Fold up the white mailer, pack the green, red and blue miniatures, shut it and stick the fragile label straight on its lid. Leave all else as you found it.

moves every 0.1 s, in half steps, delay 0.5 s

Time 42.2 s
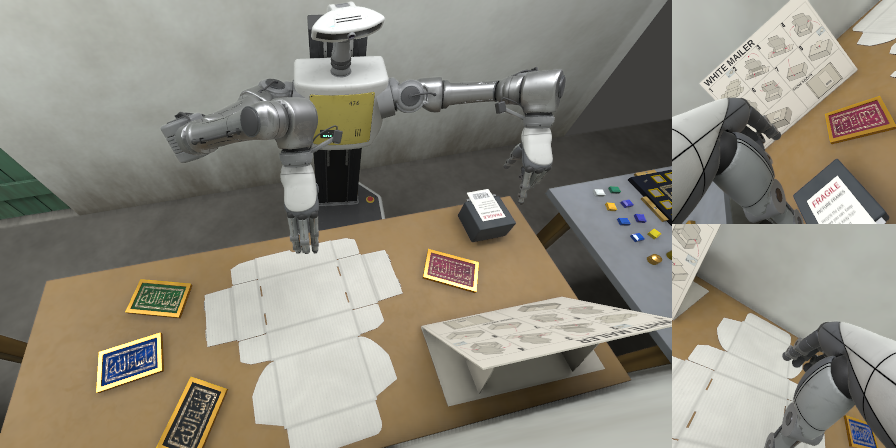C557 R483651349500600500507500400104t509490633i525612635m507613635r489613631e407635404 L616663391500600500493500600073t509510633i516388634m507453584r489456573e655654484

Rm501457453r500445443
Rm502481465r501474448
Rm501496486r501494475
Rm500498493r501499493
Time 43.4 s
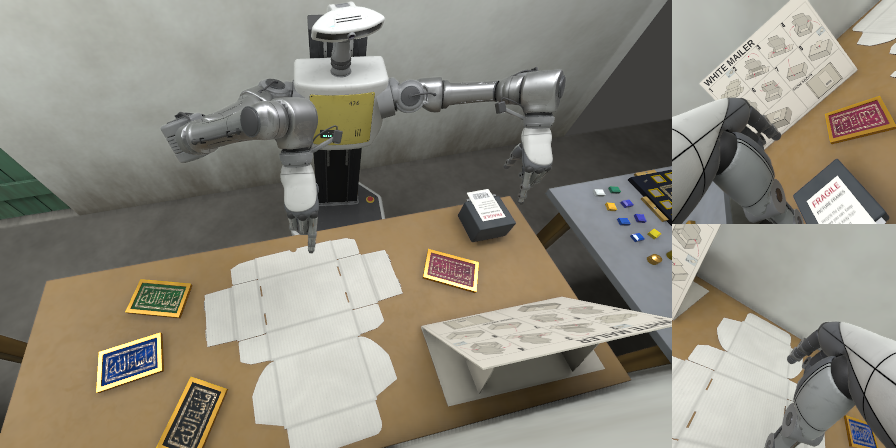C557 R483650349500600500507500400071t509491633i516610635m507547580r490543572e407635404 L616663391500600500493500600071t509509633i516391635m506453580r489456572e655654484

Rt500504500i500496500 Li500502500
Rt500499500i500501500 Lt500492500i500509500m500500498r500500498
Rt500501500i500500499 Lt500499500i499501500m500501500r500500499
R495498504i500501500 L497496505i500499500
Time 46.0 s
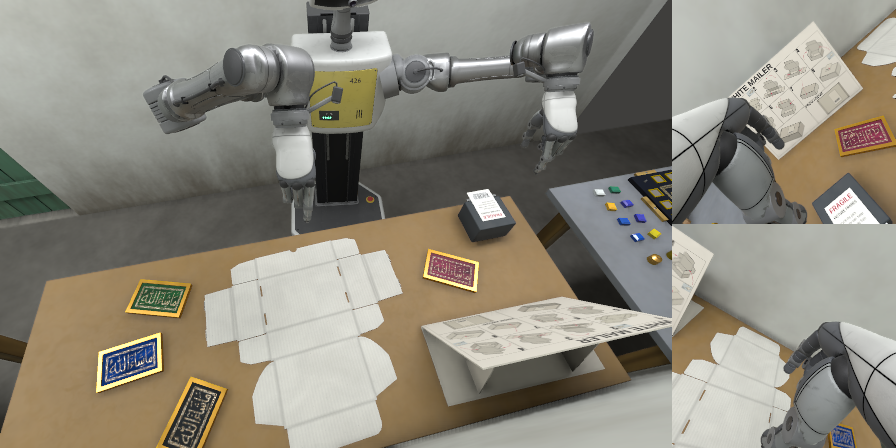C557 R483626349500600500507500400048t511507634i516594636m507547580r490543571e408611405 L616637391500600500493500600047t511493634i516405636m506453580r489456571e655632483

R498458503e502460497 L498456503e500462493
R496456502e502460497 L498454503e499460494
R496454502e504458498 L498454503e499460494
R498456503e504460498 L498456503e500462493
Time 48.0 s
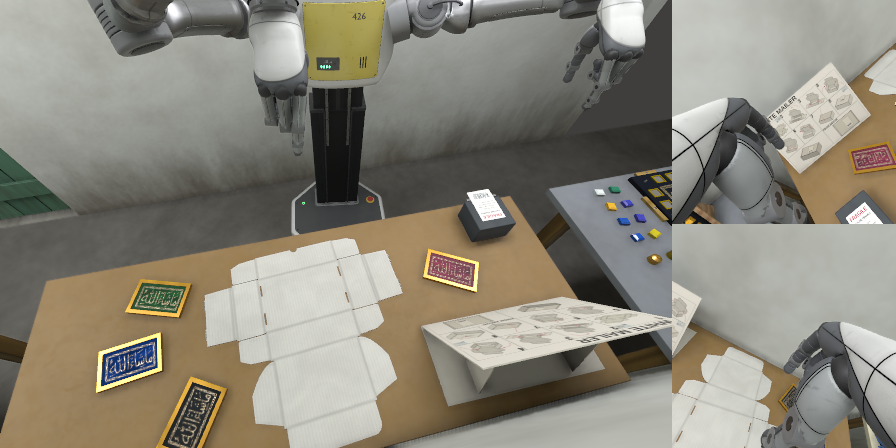C557 R483581349500600500507500400048t511507634i516594636m507547580r490543571e407567405 L616593391500600500493500600047t511493634i516405636m506453580r489456571e655586484

hold
B500496501
B501488504
B501476508
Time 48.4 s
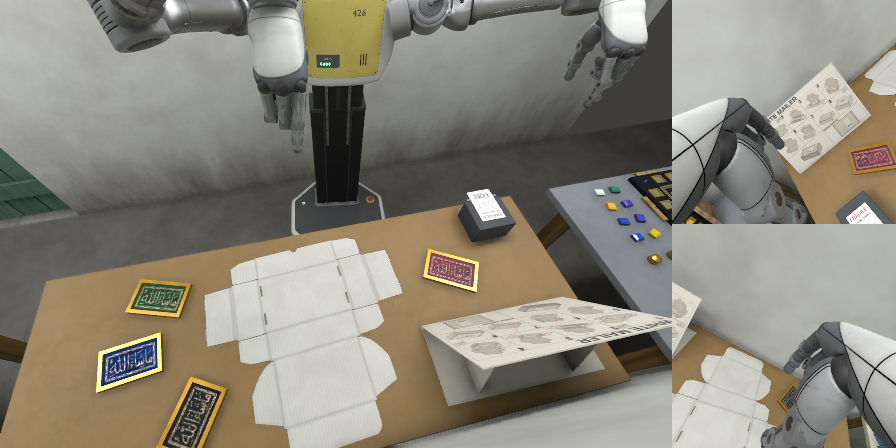C557 R483581349500600500507500400048t511507634i516594636m507547580r490543571e407566405 L616593391500600500493500600047t511493634i516405636m506453580r489456571e655585484

B502465511
B503455514
B503448516
B503442518
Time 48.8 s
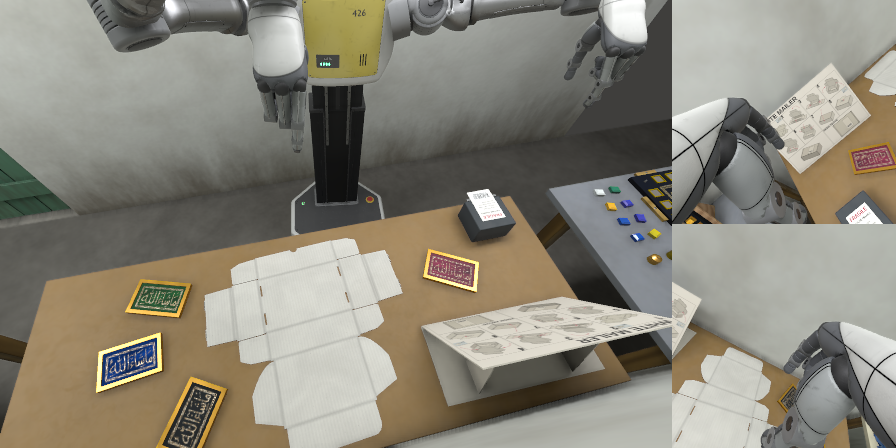C557 R483580349500600500507500400048t511507634i516594636m507547580r490543571e407566405 L616593392499600500493500600047t511493634i516405636m506453580r489456571e655585484

B504437520
B505435521
R499498502 B504435521
B504437520
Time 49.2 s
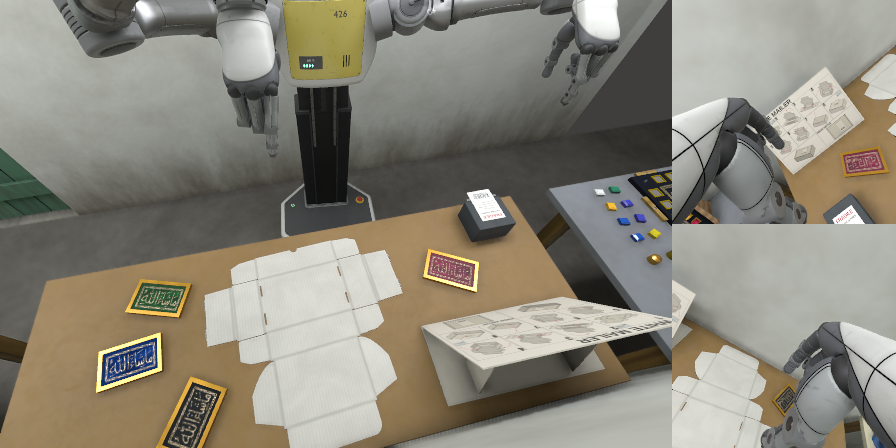C557 R472581346500600500511500401048t511507634i516594636m507547580r490543571e395566400 L603592394500600500489500599047t511493634i516405636m506453580r489456571e641585486

B504440519
B503446517
B502453515
B502463512
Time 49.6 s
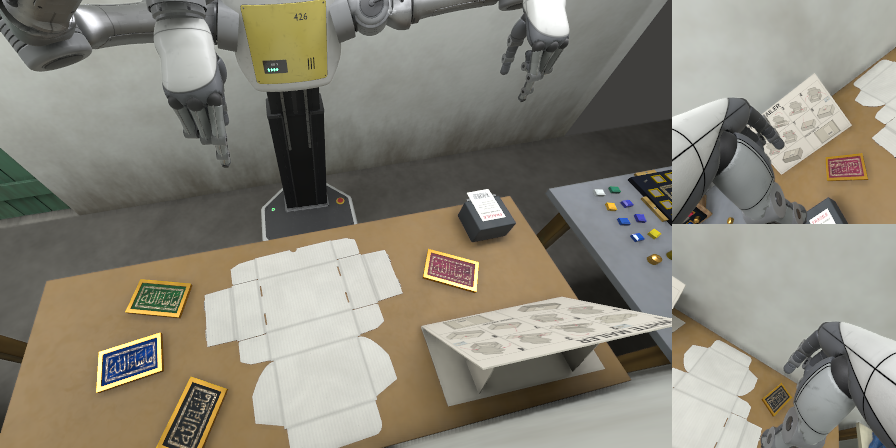C557 R455580341500600500517500401048t511507634i516594636m507547580r490543571e376566390 L583592396500600500483500599047t511493634i516405636m506453580r489456571e616585491

B502473509
B501484505
hold
hold
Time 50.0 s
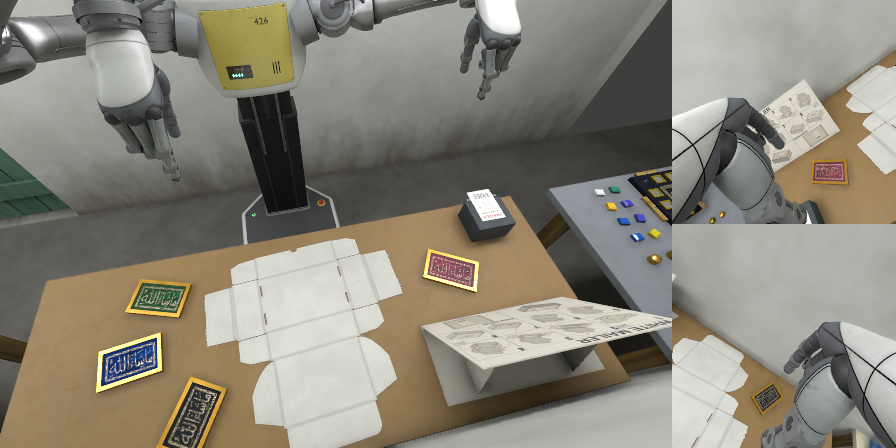C557 R438581335500600500522500403048t511507634i516594636m507547580r490543571e358566379 L564592397500600500478500597047t511493634i516405636m506453580r489456571e591585494

hold
hold
hold
hold
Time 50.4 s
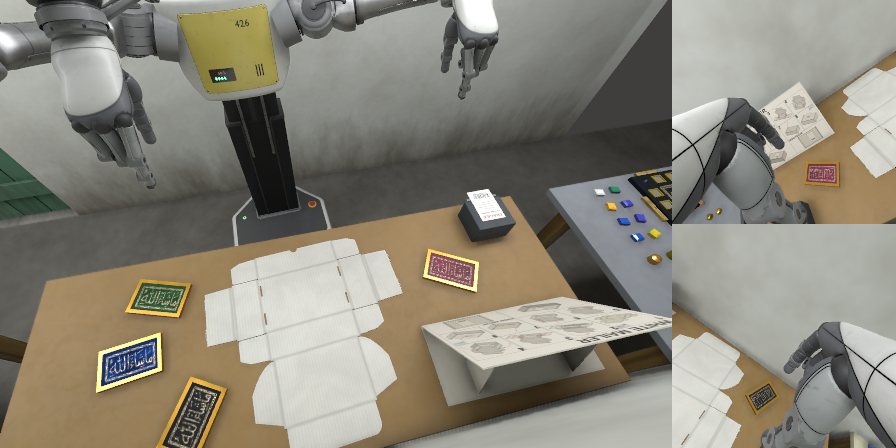C557 R432581332500600500525500403048t511507634i516594636m507547580r490543571e349566373 L556592397500600500476500597047t511493634i516405636m506453580r489456571e579585495

hold
hold
hold
hold
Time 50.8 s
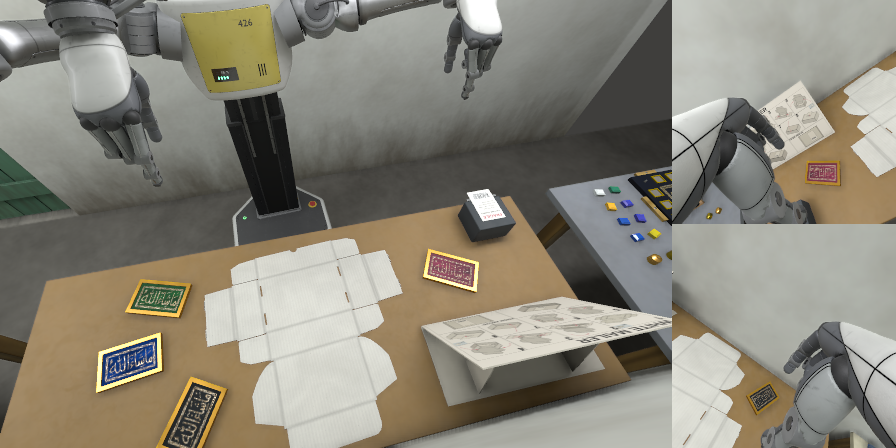C557 R434580333500600500525500403048t511507634i516594636m507547580r490543571e349566373 L558593398499600500476500597047t511493634i516405636m506453580r489456571e579585495

R500502503501500498500
R508510503503498492500
R519518504506494487500e502518494
R531524505508492481500e500522493
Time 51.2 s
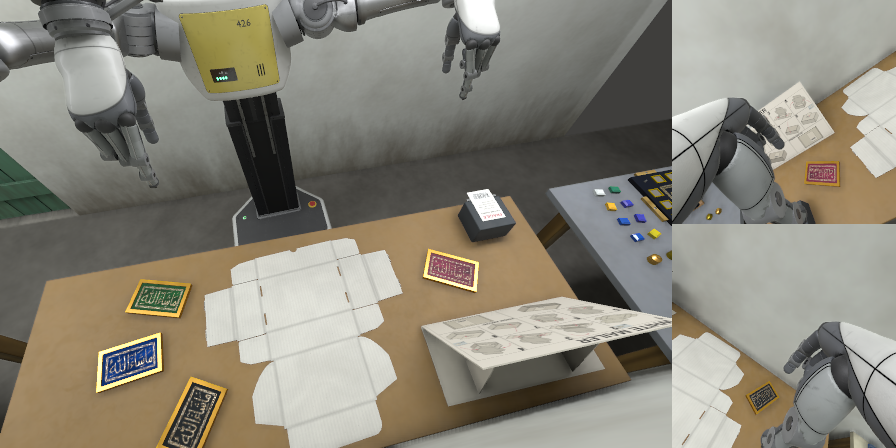C557 R433580332500600500525500403048t511507634i516594636m507547580r490543571e349566373 L557592397500600500476500597047t511493634i516405636m506453580r489456571e579585495

R544530511513492475500e500530490
R553536515518492468500e501538488
R561538518521492461500e499546487
R567538523525494454500e498558486
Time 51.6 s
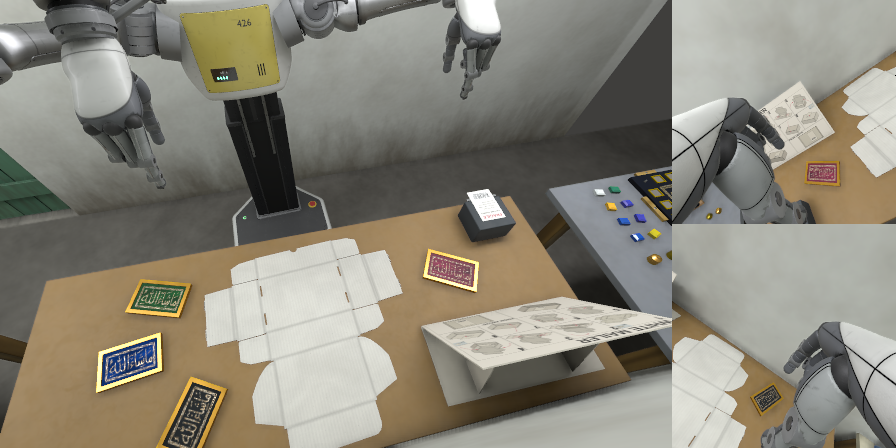C557 R436582333503600502526501403048t511507634i516594636m507547580r490543571e349567373 L557592398500600500476500597047t511493634i516405636m506453580r489456571e579585495

R569532527533496447500e494562488
R569524527539500442500e493568490
R566516525545504436500e491576491
R561506518553510432500e496582492
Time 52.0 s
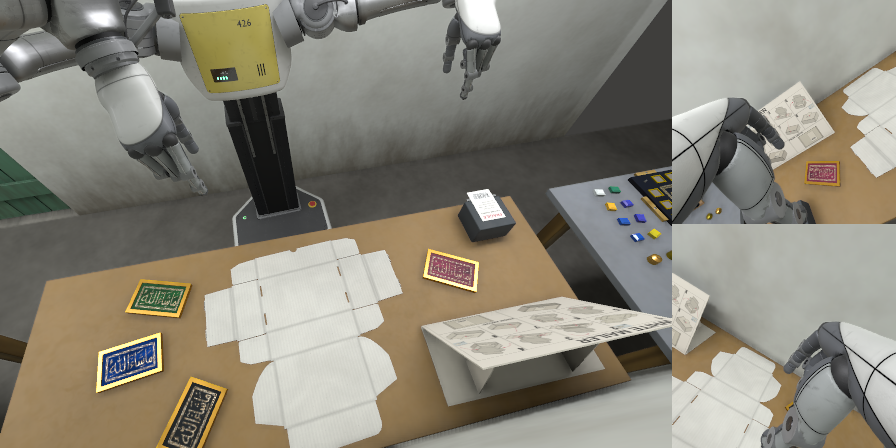C557 R447589335522597513532506406048t511507634i516594636m507547580r490543571e349572371 L557592398500600500476500597047t511493634i516405636m506453580r489456571e579585495

R551494504560516430500e493590495
R535486485565522426500e489594502
R515486462572528423500e488598506
R498484437577534422500e493598510
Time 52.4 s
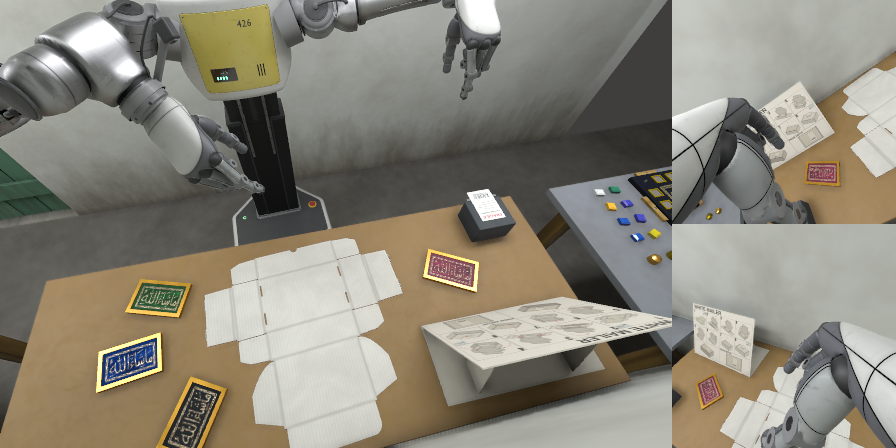C557 R465595341556574536538515409048t511507634i516594636m507547580r490543571e348584369 L557592398500600500476500597047t511493634i516405636m506453580r489456571e579585495

R486484412582540419500e508608513
R480486390586544417500e532612513
R473502373590548414500 L498498503
R465536360596552416500e571612521
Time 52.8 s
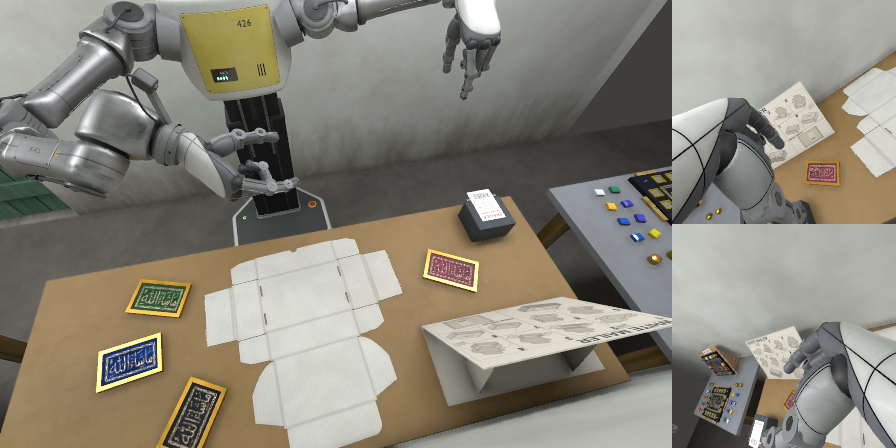C557 R477591341587516547540535415048t511507634i516594636m507547580r490543571e346602368 L557593398500600500476500597047t511493634i516405636m506453580r489456571e579585495

R453588359600554424500e584610527
R447650371606558433500e585608539
R443704398613560441500e587600547
R437748430623560440500e582588551
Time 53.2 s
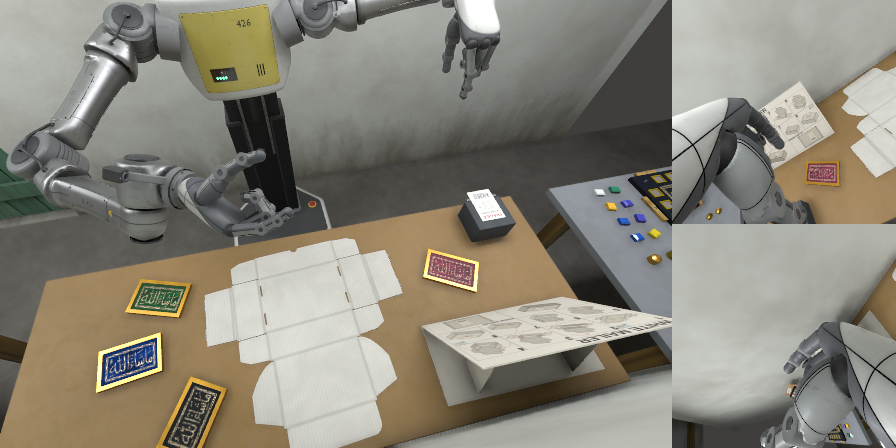C557 R474585318582444507545558433048t511507634i516594636m507547580r490543571e347622370 L557592398500600500476500597047t511493634i516405636m506453580r489456571e579585495

R427760461631558429500e568568546
R424730483628556417500e547540531
R429678496612556411500e527516514
R441632507596554413500e512502504
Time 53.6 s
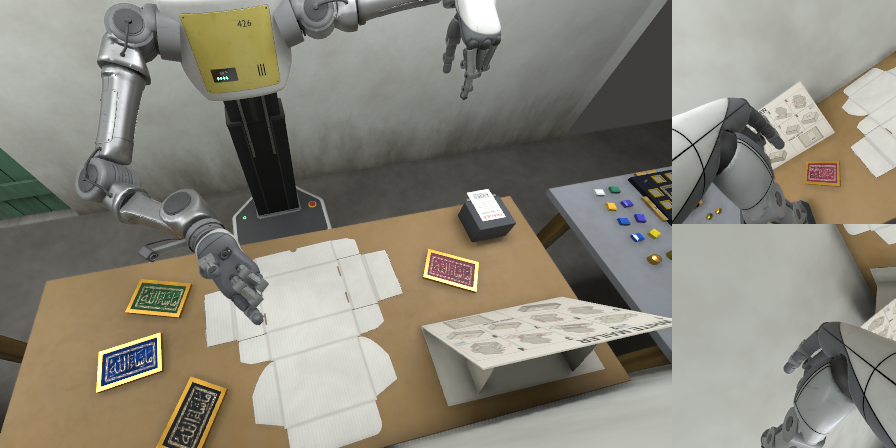C557 R462609286533435431559571462048t511507634i516594636m507547580r490543571e362645376 L557592397500600500476500597047t511493634i516405636m506453580r489456571e579585495

R455600515583552421500e506498499
R472576522574548430500e505496496
R485560528568546435500e504496498
R492546529559540444500e504496498
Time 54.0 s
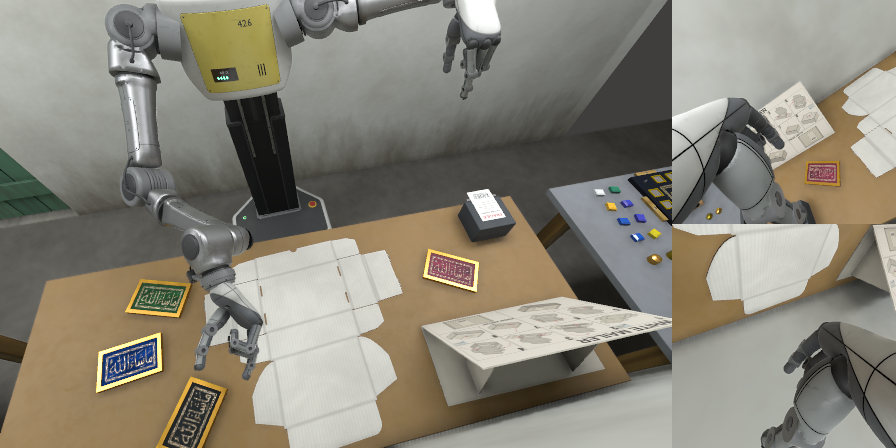C557 R445664276481517403587549492048t511507634i516594636m507547580r490543571e375660386 L557592398500600500476500597047t511493634i516405636m506453580r489456571e579585495

R498534528552534454500e502496497
R500524524545528461500e502496497
R501514520538524468500e502494497
R500508517529518476500e502494497
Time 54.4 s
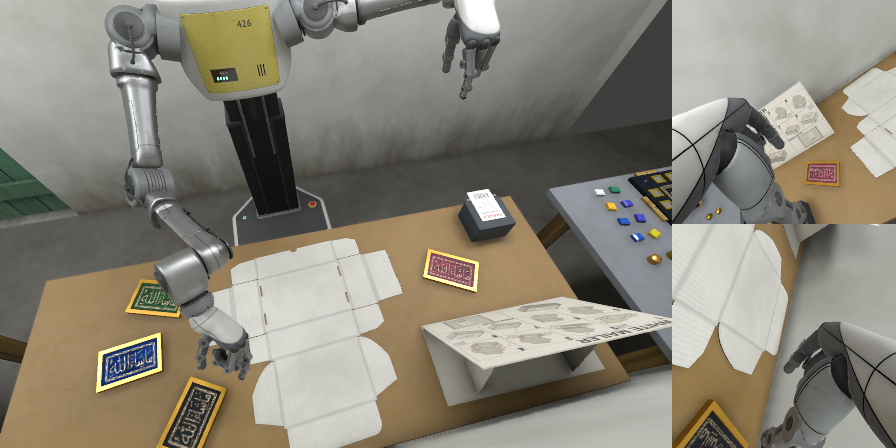C557 R437688281480580443596503471048t511507634i516594636m507547580r490543571e375662387 L557592398500600500476500597047t511493634i516405636m506453580r489456571e579585495

R499504512519512484500
R500502507509506491500
hold
R497496500500500500500
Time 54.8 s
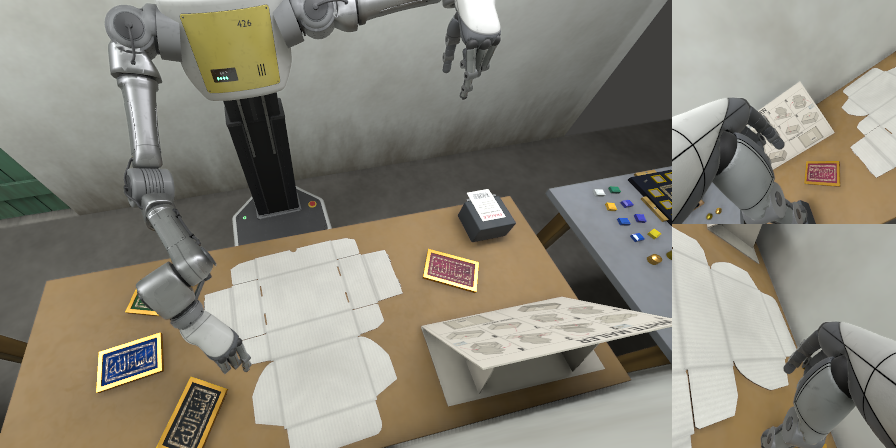C557 R438696288502598480583487446048t511507634i516594636m507547580r490543571e375662387 L557592398500600500476500597047t511493634i516405636m506453580r489456571e579585495

hold
hold
hold
L500500497499502502500
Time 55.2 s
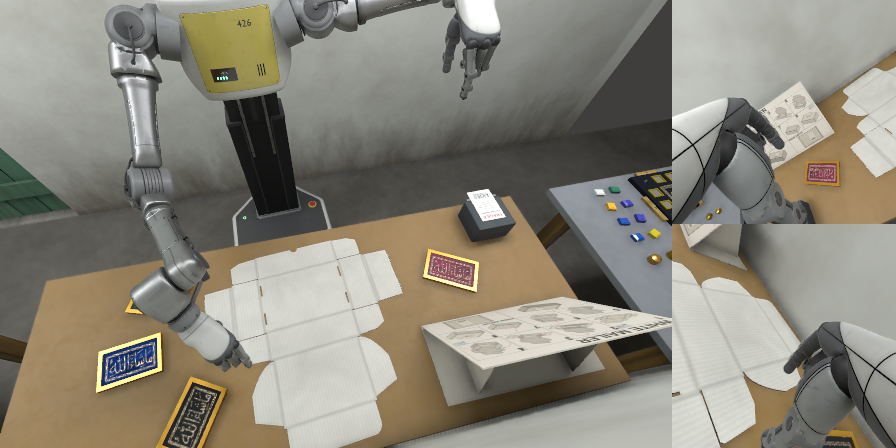C557 R439698291511599491577486438048t511507634i516594636m507547580r490543571e375662387 L557592398500600500476500597047t511493634i516405636m506453580r489456571e579585495

L503506485498504503500
L510514468495506504500
L516524450491510506500e507550456
L523534433489512509500e506568440
L523548419489514509500e503580431
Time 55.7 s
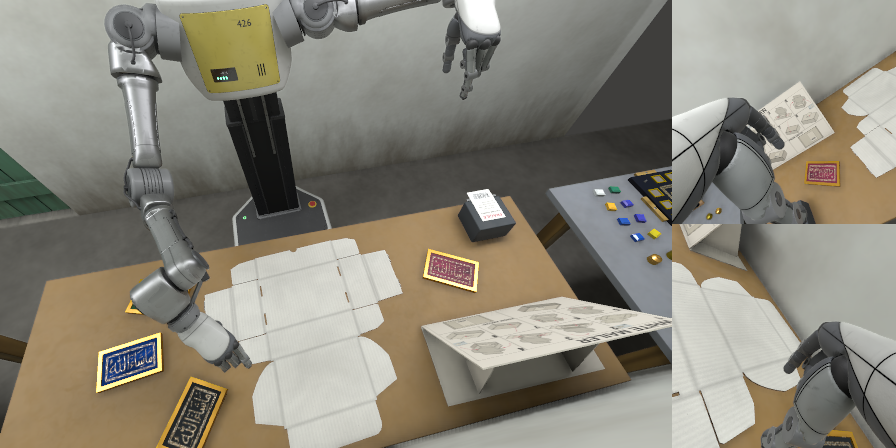C557 R439697291511599491577486438048t511507634i516594636m507547580r490543571e375662387 L557592397500600500476500597047t511493634i516405636m506453580r489456571e579585495

L523566406489516509500e494588425
L521584395487516508500e486592416
L514604387487516505500e475604411
R496498502 L503620382488518504500e463608407
